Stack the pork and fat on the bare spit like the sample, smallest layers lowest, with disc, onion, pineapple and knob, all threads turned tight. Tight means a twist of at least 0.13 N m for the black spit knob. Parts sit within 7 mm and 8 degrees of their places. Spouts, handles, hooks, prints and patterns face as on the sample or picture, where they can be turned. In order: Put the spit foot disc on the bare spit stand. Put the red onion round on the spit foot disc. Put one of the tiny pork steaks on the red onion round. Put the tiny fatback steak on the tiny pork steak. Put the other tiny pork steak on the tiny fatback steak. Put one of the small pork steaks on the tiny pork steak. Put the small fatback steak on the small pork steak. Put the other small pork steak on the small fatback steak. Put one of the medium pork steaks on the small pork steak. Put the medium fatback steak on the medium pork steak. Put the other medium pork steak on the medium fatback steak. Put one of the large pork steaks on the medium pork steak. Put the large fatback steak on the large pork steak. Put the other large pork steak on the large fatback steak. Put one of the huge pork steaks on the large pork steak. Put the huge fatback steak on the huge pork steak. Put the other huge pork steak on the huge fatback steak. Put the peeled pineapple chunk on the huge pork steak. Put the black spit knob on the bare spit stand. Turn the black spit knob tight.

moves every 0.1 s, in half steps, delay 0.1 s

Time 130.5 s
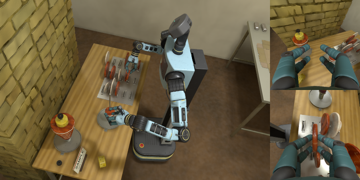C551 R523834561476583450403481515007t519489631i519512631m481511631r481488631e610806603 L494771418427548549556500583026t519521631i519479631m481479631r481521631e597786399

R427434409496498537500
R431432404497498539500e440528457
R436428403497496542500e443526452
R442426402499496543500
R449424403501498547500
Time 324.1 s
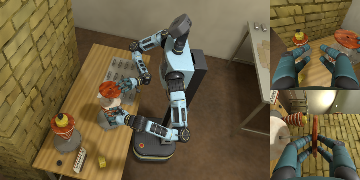C551 R503789481412496452503400502006t519489630i519511630m481511631r481489630e534790582 L494771417427548549556500583026t519521631i519479631m481479631r481521631e598786400

R503534502500500500500e506506499
R503548502501500498500e506508499
R503562502505500493500e508510499
R503572502506500487500e511514498
R503572502510500483500
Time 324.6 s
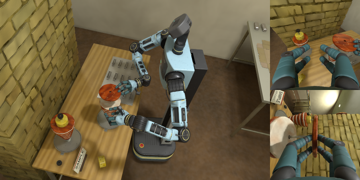C551 R503798481412500452500400500006t519489630i519511630m481511631r481489630e535791582 L494771417427548549556500583026t519521631i519479631m481479631r481521631e598786400

R503566502511500478500
R502548501511500481500
R500532503509500484500t500511496i500472481m500471481r500518493
Rt500504499i500490495m500489495r500506498
R503506502t500499500i500501500m500501500r500499500
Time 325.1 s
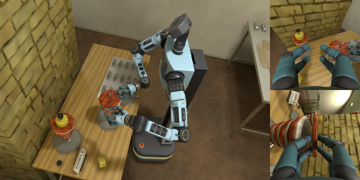C551 R503812481413516453486401492006t519489630i519511630m481511631r481489630e537794582 L494771417427548549556500583026t519521631i519479631m481479631r481521631e598786400

Rt500497500i500503500m500503500r500497500
Rt500496500i500503499m500503499r500497500
hold
Ri500501500
Rr500499500
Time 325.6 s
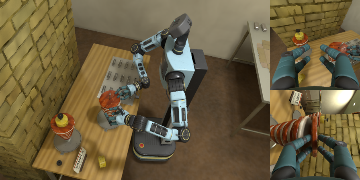C551 R503812481414518453484402491015t519484630i519516630m481515631r481485630e537794582 L494771418427548549556500583026t519521631i519479631m481479631r481521631e598786400

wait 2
Rt500501500
hold
Lt500506500i500494500m500494500r500506500
R507498505 Lt500518500i500482500m500482500r500518500
R515496510 Lt500529500i500471500m500471500r500529500
R532492520t500502499r500499500e504500512 Li500475500m500475500r500525500
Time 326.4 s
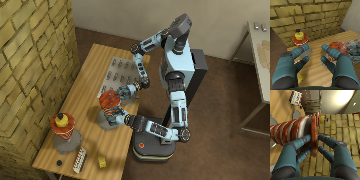C551 R503812481414518453484402491015t519484630i519516630m481516630r481485630e537794582 L494771417427548549556500583039t519528631i519473631m481473631r481527631e598786400

R548488526e506502516
R549488527
R539490525r500503499
R520494534m500502500 Lt500501500
R506498551t500498501i500501500r500501500
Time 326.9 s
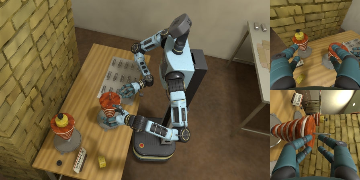C551 R511811485414518453484402491014t519486629i519516630m481516630r481483630e539794585 L494771418427548549556500583086t519551631i519449632m481449631r481551631e598786400

R497500574t500497502i500502501r500499501e504480571
R487500594r500498501e507468591
R483502611t500498501e514456608
R479502623e529446618
R476502630e543436623
